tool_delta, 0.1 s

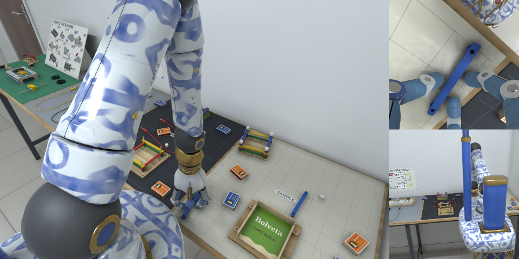R -13 599 422, 0 100 0, -87 0 49, 30, tips 0 -23 147, 20 12 147, -20 11 147. Base. Camera 614, 0 61 79, 100 0 0

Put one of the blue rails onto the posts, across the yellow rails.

R500500501500500500498t500503500i498499500m502498500 B500500500
